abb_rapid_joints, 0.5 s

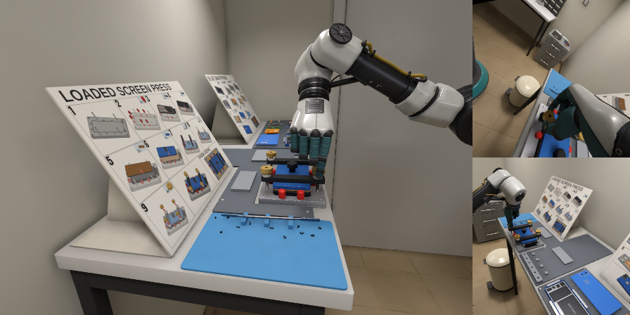R joints 54 22 73 57 -111 -64, 581 -294 61, 0 0 -100, 25 97 0, 11, tips 15 28 124, 15 64 126, 6 43 74, -10 40 66, -21 39 60. Torso joints 273. Base. Camera 719 171 240, 5 -95 -31, -100 -4 -6
MoveAbsJ [53.7,21.8,73.3,57.0,-111.3,-63.9], vmax, fine, tool0;
g_MoveTo 11.1;
Set_thumb [14.9,27.5,124.4];
Set_index [15.4,64.3,125.6];
Set_middle [5.8,42.9,74.1];
Set_ring [-9.8,40.2,65.9];
Set_little [-21.0,39.3,59.6];
Set_torso [273.0];
Set_base [0.0,0.0,0.0];

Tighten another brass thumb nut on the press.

MoveAbsJ [41.4,22.6,93.6,45.2,-97.7,-28.6], vmax, fine, tool0;
g_MoveTo 0.0;
Set_thumb [17.5,51.5,115.9];
Set_index [19.5,38.5,115.5];
Set_middle [5.8,43.0,71.1];
Set_ring [-9.8,40.2,62.9];
Set_little [-21.0,39.3,56.6];
